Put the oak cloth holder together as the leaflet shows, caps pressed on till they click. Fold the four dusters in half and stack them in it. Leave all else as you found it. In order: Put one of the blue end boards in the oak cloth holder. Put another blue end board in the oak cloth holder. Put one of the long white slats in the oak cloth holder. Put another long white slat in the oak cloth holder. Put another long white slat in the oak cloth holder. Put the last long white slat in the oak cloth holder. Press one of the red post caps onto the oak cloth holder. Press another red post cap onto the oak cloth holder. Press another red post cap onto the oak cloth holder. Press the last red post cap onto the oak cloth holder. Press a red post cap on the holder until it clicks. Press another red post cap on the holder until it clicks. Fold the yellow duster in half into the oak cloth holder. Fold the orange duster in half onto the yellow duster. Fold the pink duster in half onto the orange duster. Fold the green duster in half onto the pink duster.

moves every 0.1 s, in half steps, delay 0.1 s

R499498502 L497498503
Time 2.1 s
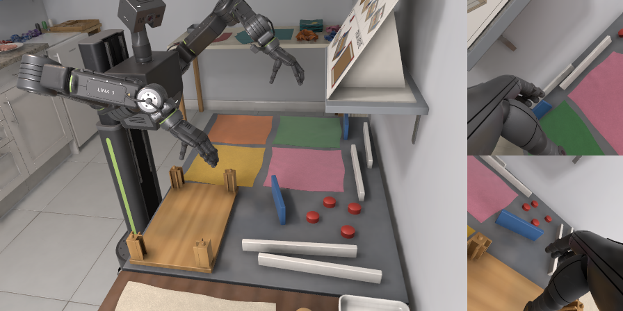C532 R468630461500600500596500471080t513490603i518589604m503590605r489590602l476588586e373570475 L538613552500600500404500529081t513510603i518411604m503410605r489410602l476412586e491566631

B502496502
B508485506
B515472511
B520461515
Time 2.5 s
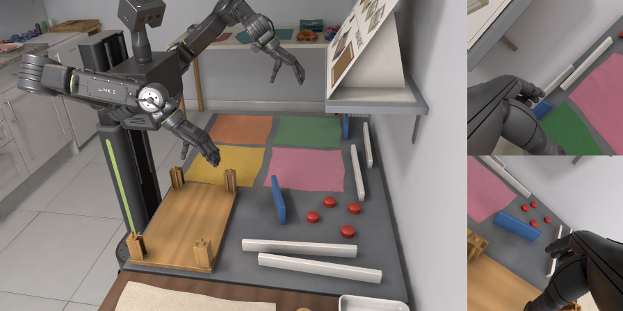C532 R470629459500600499596500472080t513490603i518589604m503590605r489590602l476588586e374570472 L539613550500600499404500528081t513510603i518411604m503410605r489410602l476412586e492566629

L502502488 B524454518
B525452519
B523456517
B518465514
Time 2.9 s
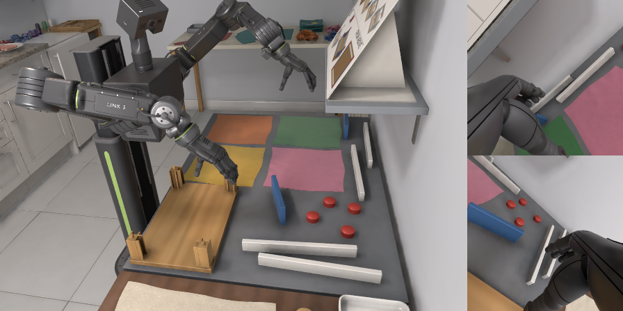C532 R482630439500600500597500478080t513490603i518589604m503590605r489590602l476588586e385570450 L545614533500600501403500522081t513510603i518411604m503410605r489410602l476412586e494566613

B512477509
B505490504
hold
R497496507
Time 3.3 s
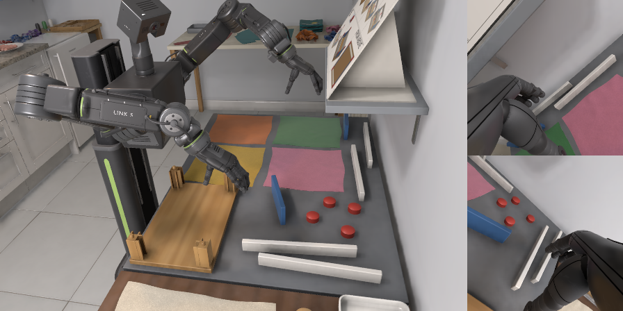C532 R487630432500600500598500480080t513490603i518589604m503590605r489590602l476588586e391569438 L548614528500600500402500520081t513510603i518411604m503410605r489410602l476412586e495566604

hold
hold
hold
hold
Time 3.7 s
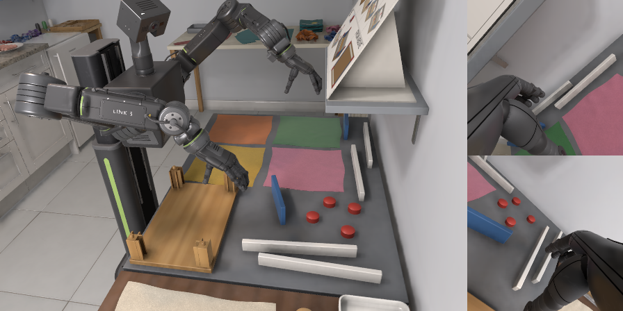C532 R487630432500600500598500480080t513490603i518589604m503590605r489590602l476588586e391570437 L548614528500600500402500520081t513510603i518411604m503410605r489410602l476412586e495566604

hold
R505502509500498500500t500502501i500498501m500497500r500497500l500498501 L503506518t500498501i500502501m500503500r500503500l500502501
R515510517500496500500t500508501i500492501m500492500r500492500l500494503 L512514533t500492501i500508501m500508500r500508500l500506503
R527518527500494500500t500511501i500488501m500488500r500488500l500492504 L525526556t500489501i500512501m500512500r500512500l500508504
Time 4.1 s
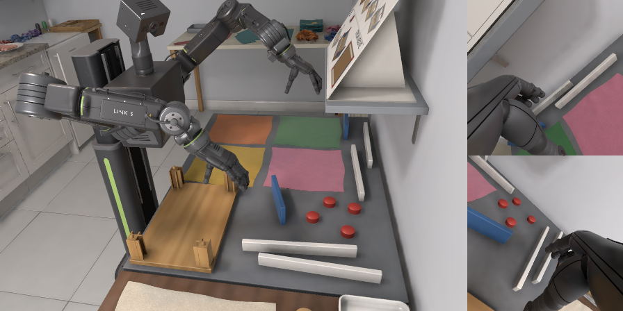C532 R487630433500600500598500481080t513491604i518588605m503588605r489588602l476587586e391570437 L548614530500600500402500520081t513509604i518412605m503412605r490412602l476413586e495566604

R535522536500492500500t500512500i500488500m500488500r500488500 L532534575t500488500i500512500m500512500r500512500
R539524541500492500500t500511500i500489500m500488500r500489500l501494503 L535540584500502500500t500489500i500511500m500512500r500512500l501506503e504526562
R539524541500492500500t500512500i500495500m500497500r500494500l501494502 L535540587t500488500i500505500m500503500r500506500l501506502e501526562
R540526540500490497500t500503500i500499500m500499500r500499500l500493502 L535540587t500497500i500501500m500501500r500501500l500507502e501528560
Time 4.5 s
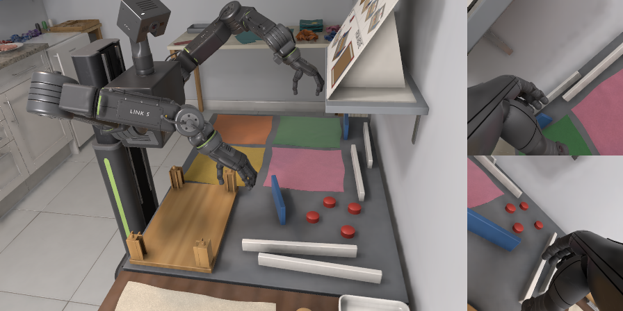C532 R494635439499600500599501485056t513505604i518573605m503574605r490574602l477579590e398569436 L555621542500600500402500521056t513495604i518427605m503427605r490426602l477421590e496570614

R540526540500490497500t500506500i500498500m500498500r500498500 L536540586t500494500i500502500m500502500r500501500e501532557
R540526540501490498500t501520497i500489499m500492499l500498500 L539542583t501480497i500511499m500508499l500502500e503534551
R540524540501492498500t500499500i500498500m500498500 L544542579500502500500t500501500i500502500m500502500r500502500e503536544
R540524540501492498500t500495500m500499500 L551544574m500501500e507538536
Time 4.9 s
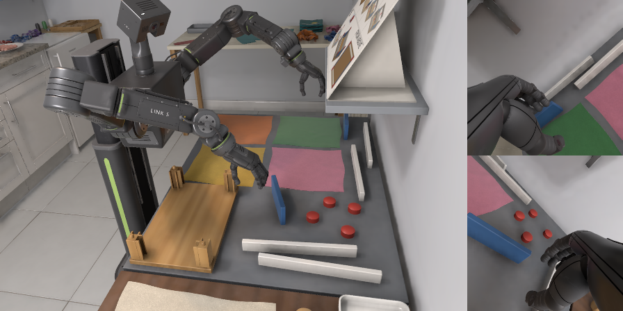C532 R502639446499600500600501491037t513518604i518566605m503569605r490572602l477572592e409567435 L562628557500600500402500521037t513482604i518433605m503431605r490428602l477428592e496576624

R541526541500492497500 L555546569e510540526
R541526541501490498500e564502503 L561548562e516540513
R541526538500490500500e561516495 L567550551e521540499
R540526537500490500500e559518496 L574550539e528544484
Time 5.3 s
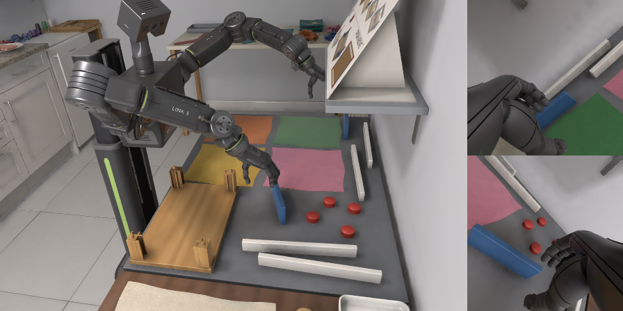C532 R508644452500600500600500496049t513509604i518570605m503570605r490571602l477573592e420566436 L571635568500600500402500522049t513492604i518430605m503430605r490429602l477427592e498583630

R540526537500492497500e558520498 L578550527500502497500e532546469
R540526540500492497500e558522498 L580550518
R540524540501492498500e558522501 L581548511
R536522534501492498500e551524500 L576544507
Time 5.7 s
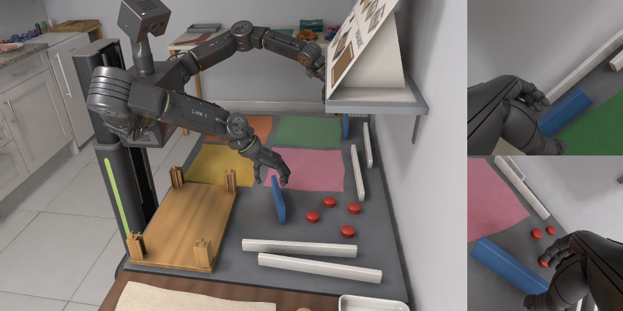C532 R517649460500600499600500502049t513508604i518570605m503570605r490571602l477573592e431569435 L587646574500600500403500523050t513492604i518430605m503430605r490429602l477427592e503591625

R530520529501492498500e544526497 L565538506
R522514523e532522498 L549526503
R513508516501496498500 L533516501
R505504509 L517508501
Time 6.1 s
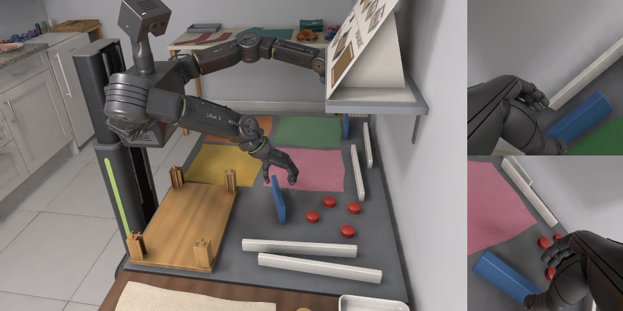C532 R523653465500600500600500506049t513508604i518570605m503570605r490571602l477573592e439573435 L599653575500600500403500523050t513492604i518430605m503430605r490429602l477427592e509599616

L506504499500502500500
hold
hold
L497498500
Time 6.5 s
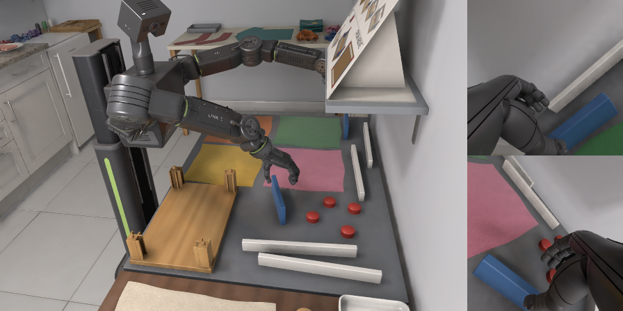C532 R523653465500600500600500507049t513508604i518570605m503570605r490571602l477573592e440574435 L600654575500600500403500524050t513492604i518430605m503430605r490429602l477427592e510602613

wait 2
L496496502
R497496500
hold
L494498501
hold
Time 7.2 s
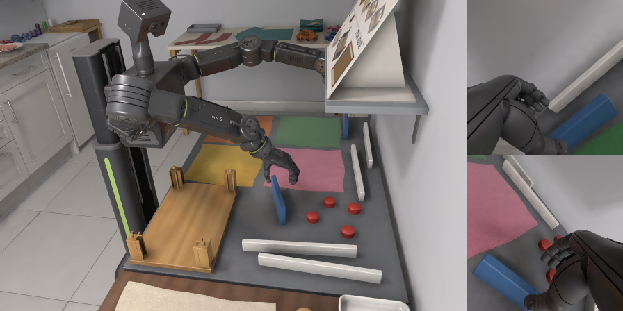C532 R523653465500600500600500507049t513508604i518570605m503570605r490571602l477573592e440574435 L600653575500600500403500524050t513492604i518430605m503430605r490429602l477427592e510602613

hold
hold
R497506500t500506500i500495500m500495500r500495500l500494500 L499506502t500495500i500505500m500505500r500505500l500506500
R497516497 L499514502500498500500
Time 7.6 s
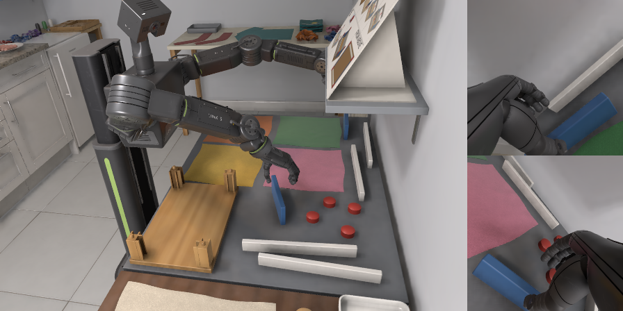C532 R523653465500600500600500507049t513508604i518570605m503570605r490571602l477573592e439574435 L600653575500600500403500524050t513492604i518430605m503430605r490429602l477427592e510602613

R495528496500498500500m500495500r500495500l500495500 L499528502t500495500m500505500r500505500l500505500
R495536493t500504500i500498500m500499500r500496500l500498500 L499536502501498498500t500499500i500501500m500501500r500504500l500502500
R497542495t501518497i500490499m500495499 L497540500t500489498i500506499m500503499
R497542495t500503500i500497500m500499500 L498540499t500499500i500502500m500501500
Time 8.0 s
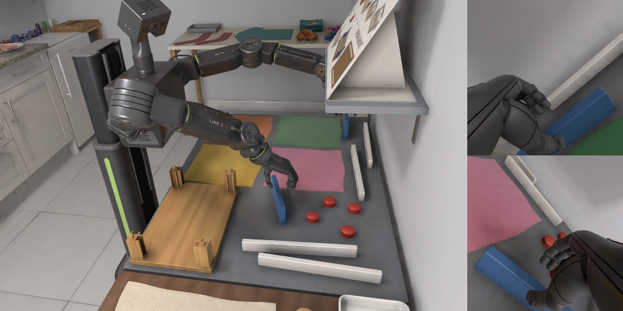C532 R523658464500600500600500508037t513515604i518565605m503565605r490565602l477566592e441576435 L600659575500600500403500523040t513487605i518434605m503435605r490435602l477434592e510604613

R497538497t501515496i500491498m500494499 L497538500t500490499i500506500m500503500
R497532500t499491501i500504500m500501500 L497532500t500503501i500499501m500500501
R497524503 L497524500i500499500
R497516503 L497516500
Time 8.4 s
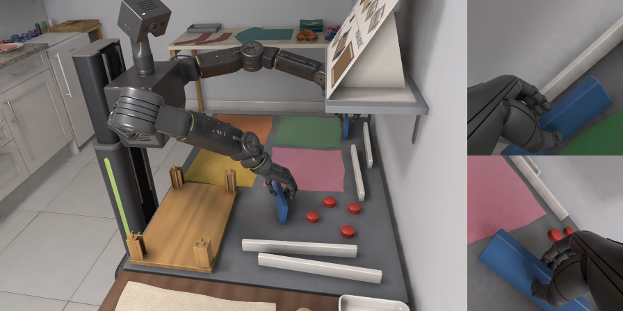C532 R523665464500600500600500508025t513523603i518560605m503562605r490564602l477566592e443580433 L600665575500600500403500523032t513482604i518438606m504437605r490436602l477434592e511607613

R497510500m500501501
hold
hold
hold
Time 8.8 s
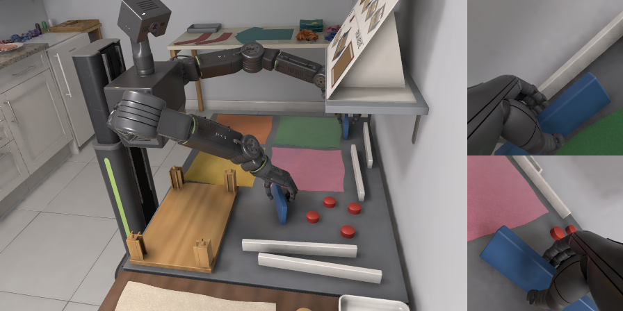C532 R523667464500600500600500508036t512515604i518563605m503564605r490564602l477566592e444582432 L600667575500600500403500523036t513485605i518437605m504436606r490436602l477434592e511609612

hold
hold
hold
hold
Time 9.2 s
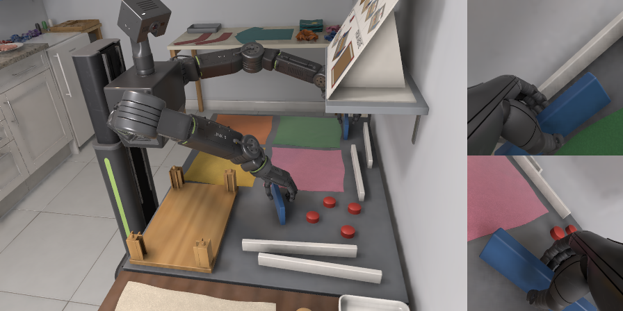C532 R523667464500600500600500508036t512515604i518564605m503564606r490564602l477566592e444582432 L600667575500600500403500523036t513485605i518437605m504436606r490436602l477434592e511609612

hold
hold
hold
hold
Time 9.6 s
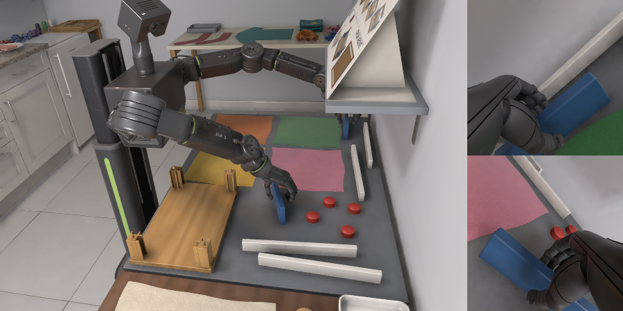C532 R523667464500600500600500508036t512515604i518564605m503564606r490564602l477566592e444582432 L600667575500600500403500523036t513485605i518437605m504436606r490436602l477434592e511609612

hold
Rt500503500i500498500m500497499r500497500l500497500 Lt500497500i500503500m500503500r500503500l500503500
Rt500505500i500496500m500494499r500495500l500495500 Lt500494500i500505500m500506500r500505500l500505500
Ri500496500m500495500r500495500l500495500 Lr500505500l500505500
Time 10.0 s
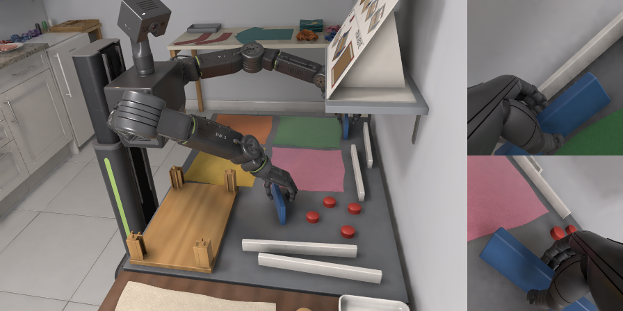C532 R523667464500600500600500508034t512516604i518563605m503562605r490563602l477565592e444582432 L600667575500600500403500523034t513484605i518438605m504438606r490437602l477435592e511609612

Rt500504500i500496500m500496500r500495500l500495500 Lt500495500i500505500m500506500r500505500l500505500
Rt500504500i500496500m500496500r500495500l500495500 Lt500495500i500505500m500506500r500505500l500505500
Ri500496500m500495500r500495500l500495500 Lt500495500i500505500m500506500r500505500l500505500
Rt500504500i500496500m500495500r500495500l500495500 Lt500495500i500505500m500506500r500505500l500505500
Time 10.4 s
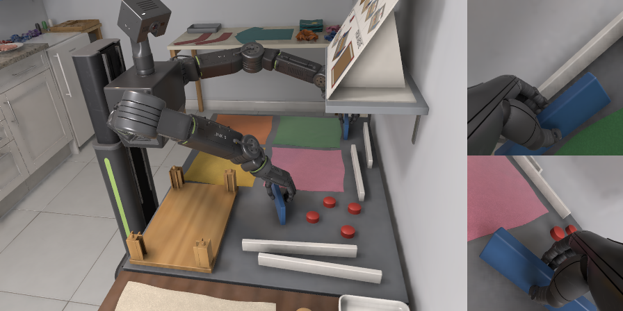C532 R523667464500600500600500508023t512521604i518558605m503556605r490556602l477558592e444582432 L600667575500600500403500523020t513477605i518444605m504445606r490444602l477442592e511609612

Rt500504500i500496500m500496500r500495500l500495500 Lt500495500i500505500m500506500r500505500l500505500
Rt500504500i500496500m500495500r500495500l500495500 Lt500495500i500505500m500506500r500505500l500505500
Rt500504500i500496500m500495500r500494500l500495500 Lt500499500i500505500m500501499r500505500l500505500
Rt500504500i500496500m500495500r500494500l500495500 Lt500500499i500506500r500505500l500505500
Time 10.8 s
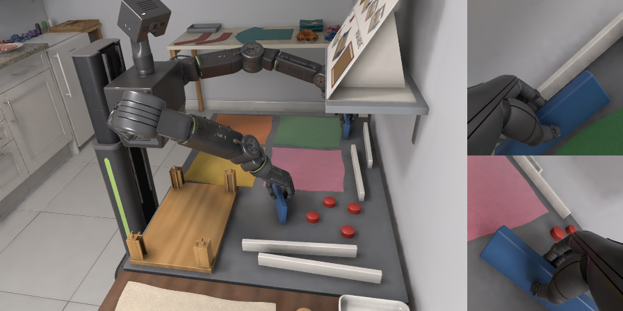C532 R523667464500600500600500508014t512525604i518553605m503551605r490550602l477552592e444582432 L600667575500600500403500523012t513474605i518450606m503450606r490449602l477448592e511609612

Rt500499500i500496500m500495500r500499500l500495500 Lt500492498i500503499m500504499r500507500l500507500
Ri500496500m500501500l500495500 Lt502479493i499507497m500507498r500502499
Rt500501499i500496500r500501499l500495500 Lt503469487i499511494m500509497r500504498
Ri500495500m500502499 Lt503467485i499514494m500509496r501504498
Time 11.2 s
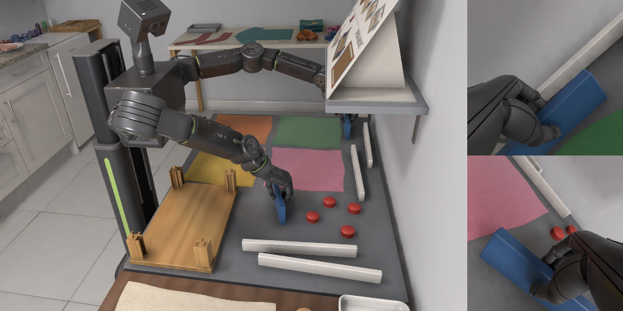C532 R523667464500600500600500508013t512523605i518548605m503548606r490548603l476547592e444582432 L600667575500600500403500523009t514473605i517451605m503452606r489453603l476454592e511609612

Ri500495500l501500500 Li500516493m501509495r501503499l501502499
Ri500497500l501500500 Lt502470486m501510495
Rt501514496i499495497m500497499r500499500l501499500 Lr500503499
Rt503525492i499490495m500494498r500498499l500498499 Lt500470486
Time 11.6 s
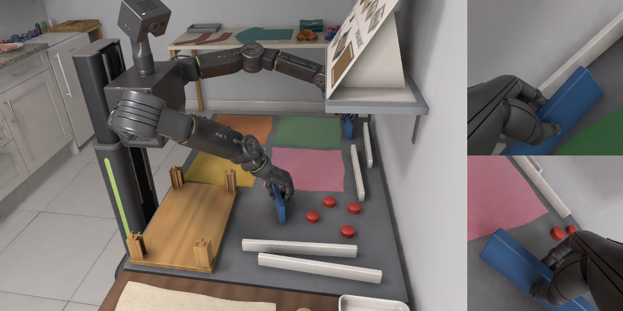C532 R523667464500600500600500508013t512522605i518546606m503550605r489549602l477546592e444582432 L600667575500600500403500523008t515472605i520451605m503453605r490454602l477456591e511609612

Rt504532487i499485492m500492497r500497499l500497499
Rt503529488i499483492r500497499
Ri499480491m501493497
hold
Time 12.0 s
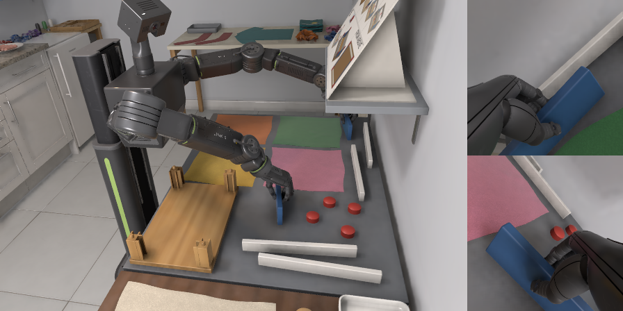C532 R523667464500600500600500508008t514527604i517548606m503547604r489546601l476544592e444582432 L600667575500600500403500523008t515473605i521451605m503453605r489454602l477456591e511609612

hold
hold
R499482502 L496480502
R499464502 L493458502t499470485i496517492r501503499l500499500
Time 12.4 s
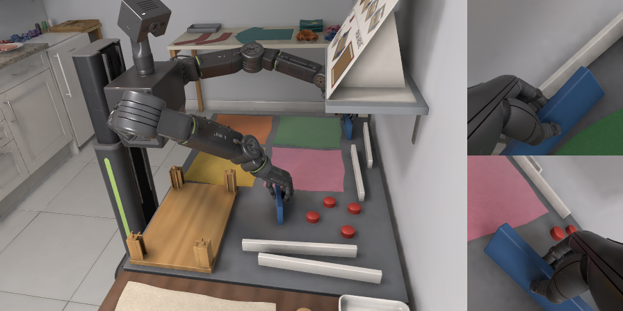C532 R523667464500600500600500508008t514526604i519547606m504547604r489546601l477544592e444582432 L600667575500600500403500523008t515473605i521451605m503453605r489454602l477456591e511609612

R496438502 L486430502e491458511
R493422502498498499500 L476412501e488446518
R488422503498494499500t500528487r501498500 L458420497500512500500e481448536
R482434501499488502500 L441440494500524500500e476458552
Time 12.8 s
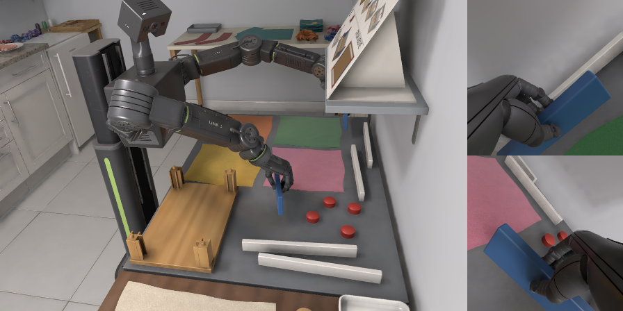C532 R522656464501600500600499508008t514526604i519547606m504547604r489546601l477544592e440576434 L598655575501600500403500523008t514475605i524455604m503454605r490454603l477454591e509602615

R477452500499480502500 L423462490499534502500
R477466500500472500500 L413474487499538502500
R474476500500468500500 L407480485499538502500
R473482499500468500500 L409482483499538502500
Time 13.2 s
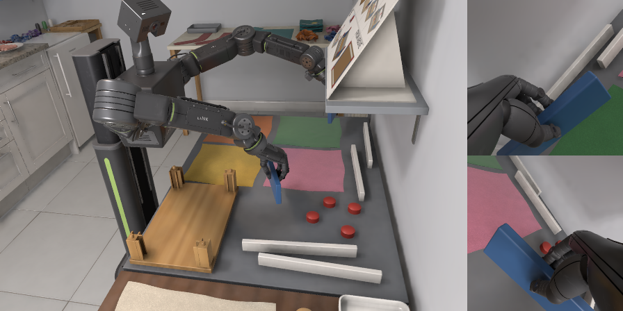C532 R519648464500600499598500521008t514526604i519547606m504547604r490546602l477544592e433575432 L585648573501600500409501542008t514475605i524455604m503454605r490454603l477454591e504595626

R470484499500468500500 L408482480499540502500t501467485i493515492m501508496r500504498l502501500
R470484499500466500500 L409484479499540502500e473494543
R467484499500466500500r500497499l501498500 L411486477500540503500
R467486499500466500500 L412488475500540503500i501512495l499500500
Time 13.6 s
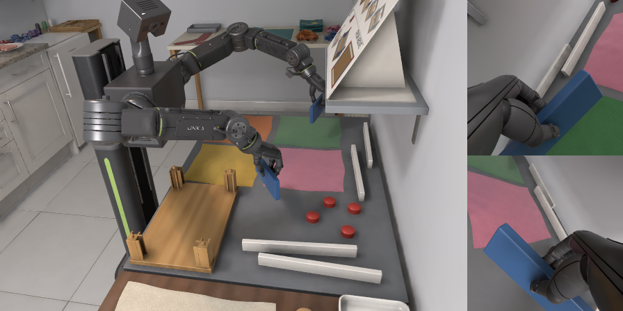C532 R514645463500600499591500541008t514526604i519547606m504547604r490546602l477544592e426582427 L569645569501600500422501563008t512474605i514453604m504454605r490455602l479455592e499594637

R468488498500468500500 L419490473500540503500i503511496r500501499
R468490498500468500500 L424490473499540502500
R470490499499468502500 L430492472500540500500i500515494
R473490499500466503500 L433494469500540500500
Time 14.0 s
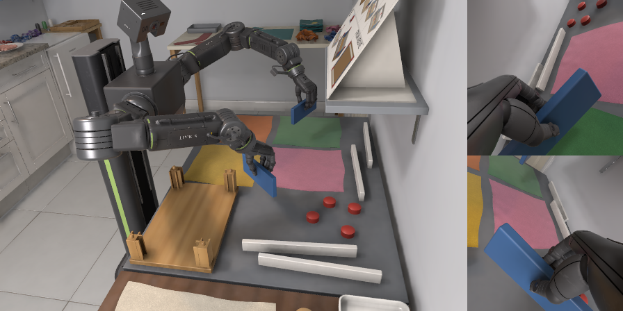C532 R508643463501600499581500559008t514526604i519547606m504547604r490545602l477544592e421589423 L555643565501600500440501580008t513472605i517451605m504452605r489454602l478455592e495594642

R476492498500466503500 L434496467500538503500e500500500
R477494500500468500500 L434496467500538503500
R477496500500468500500 L434494465499540502500
R477494500500468500500t499528487i497480490r500497499 L434496465500540500500
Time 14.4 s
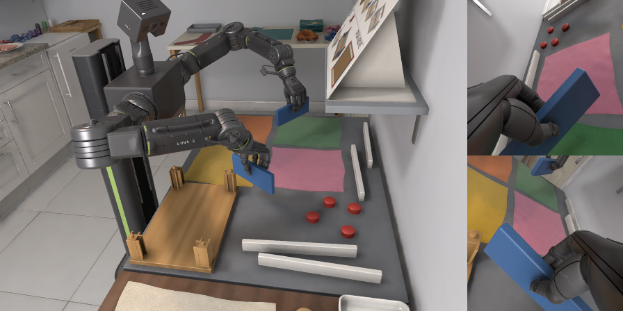C532 R504642463500600499567500574008t514526604i519547606m504547604r490545602l477543592e420593422 L543643559500600500460500592008t513472605i515450605m504452605r489454601l478455592e495594643

R477494500500466500500 L435496463500540500500
R476496501499468502500 L435496463500540500500m500510495l500501500
R476496501499468502500 L436496464499540502500
R477496500500468500500 L436496464499538502500
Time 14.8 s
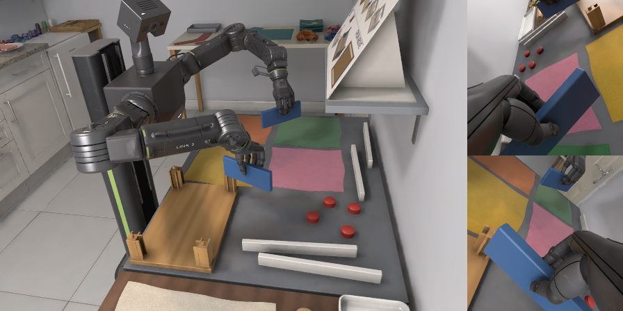C532 R500642463500600499550501586008t513526604i519547606m504546604r489545602l477543592e419595421 L531642552501600500484500599008t513472605i515450605m503453605r489454601l478455592e496595642

R477496500500466500500 L435496466500538503500e513498480
R476498498500466503500 L434496465502538501500t501471486m502511494r501501500e516494474
R476496501500468503500t499528488r501496498 L435496463500538500500e517496473
R477496500500468500500 L436496464500538500500e518500471
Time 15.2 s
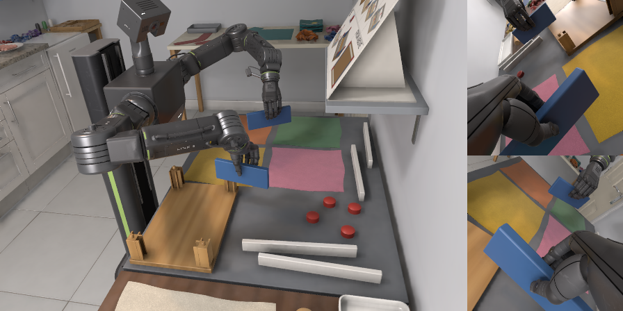C532 R496641462500600499531501595008t513526604i519547606m504546604r489545602l477543592e420595421 L520642545500600501508499600008t513472605i515450605m503453605r490454602l478456592e498595638

R479496501500472500500 L443496469500534500500e517502473
R482498501499474502500 L450496473500530500500e515500471
R486498502499480502500 L462496480499522502500
R489498501500486500500 L473498486499516502500
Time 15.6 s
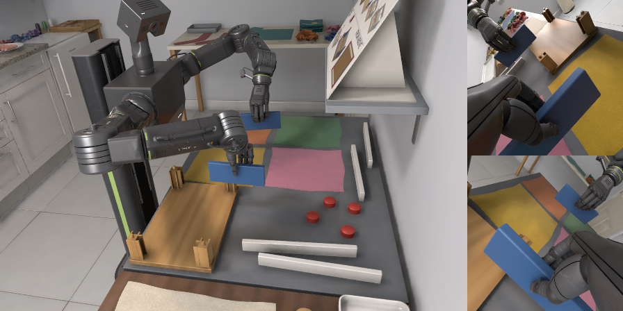C532 R493641462500600499514501599008t513526604i519547606m504546604r490545602l477543592e421595421 L510641540501600501528499596008t513472605i515450605m505452605r490454602l478456592e501595634

L484498495
L491498498500504500500
hold
hold
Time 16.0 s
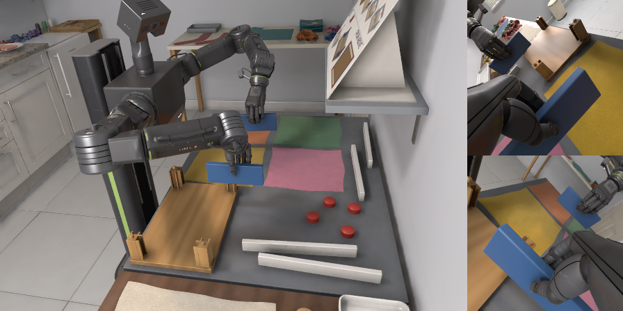C532 R492641462500600499509501600008t513526604i519547606m504546604r490545602l477543592e421595421 L507641538500600501533499594008t513472605i515450605m505452605r490454602l478456592e502595632

hold
hold
hold
L500500503
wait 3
L497498503
Li502517493 B497494500
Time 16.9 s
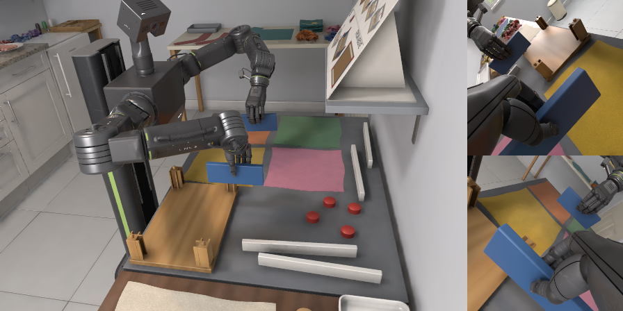C532 R492641462500600499510501600008t513526604i519547606m504546604r490545602l477543592e421595421 L508641538500600501533499594008t513472605i515450605m505452605r490454602l478456592e502595631

B491484500
B485473500
Lt500470486i496515493l500501499 B480463499
B476455499
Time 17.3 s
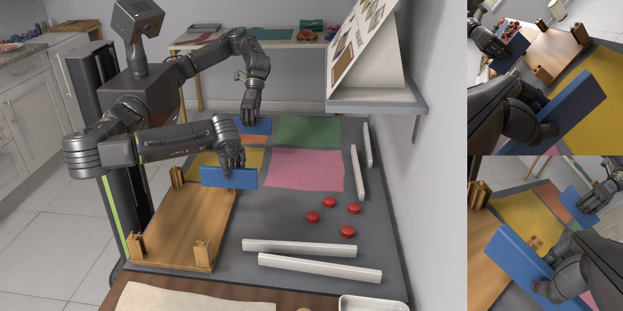C532 R486641455499600499510501600008t513526604i519547606m504546604r490545602l477543592e416595415 L502641532500600500533500594008t513473605i522452605m505453605r490453602l478454592e497595626

B473449500
B472446500
B471445499
Rt498528488m500495498l502499499 B472447499
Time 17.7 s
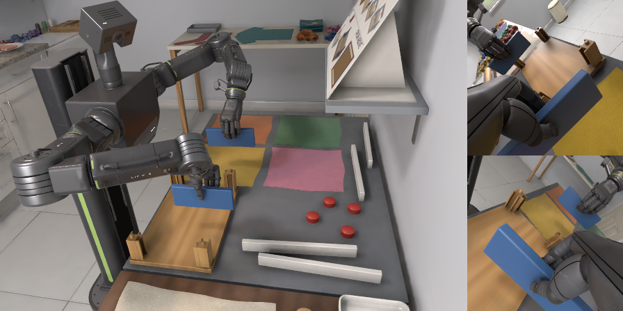C532 R469641435500600499510501600008t513526604i519547606m504546604r490545602l477543592e400595397 L485641511500600501534499594008t512473605i515451605m505453605r490454602l477455591e482595607

B474451499
Lt503470486l501500500 B477457499
B482466500
B487476500
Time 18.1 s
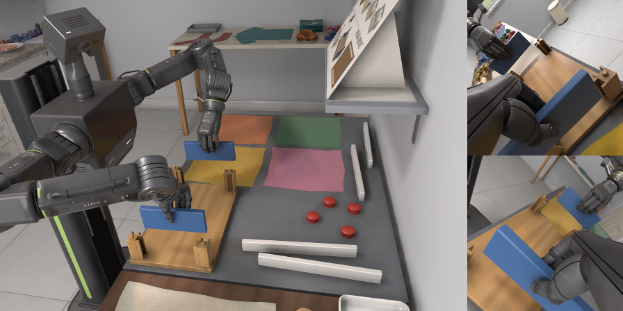C532 R454641416500600499510501599008t513525604i519546606m504546604r490545602l478544592e384595378 L470641492501600501534499594008t512473605i515451605m505453605r490454602l478455591e466595588

Rl500499499 Ll499499500 B493487500
hold
hold
hold
